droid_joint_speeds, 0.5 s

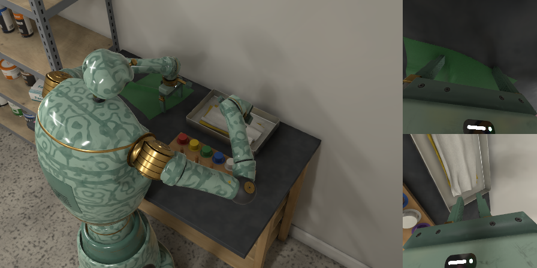R joints 54 46 -38 119 80 -110 -14, 551 -244 147, 57 8 -82, 81 11 57, 30. L joints 70 28 -69 87 103 -115 8, 528 147 14, -1 0 -100, -99 -11 1, 110. Torso joints 289. Base. Camera -454 -910 1413, 49 44 -75, 67 -74 0

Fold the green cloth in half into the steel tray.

[0.00, 0.00, 0.00, 0.00, 0.00, 0.00, 0.00, 0.73, 0.05, -0.25, -0.06, -0.19, -0.03, 0.01, 0.08, 0.00, 0.000, 0.000, 0.000, 0.000]
